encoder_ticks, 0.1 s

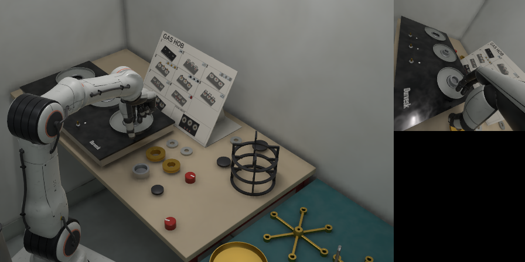R joints -7 0 114 10 37 -40, 598 124 117, 0 -1 -100, 91 41 -1, 66, tips 21 23 177, 34 110 178, 9 110 178, -14 57 94, -30 56 85. Torso joints 367. Base. Camera -532 -768 1187, 69 39 -61, 49 -87 0
1970,2046,3348,2160,2470,1590,66,21,23,177,34,110,178,9,110,178,-14,57,94,-30,56,85,367,0,0,2048

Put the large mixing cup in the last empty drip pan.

2040,2012,3407,2283,2524,1332,66,21,23,177,34,110,178,9,111,178,-14,57,94,-30,56,85,367,0,0,2048
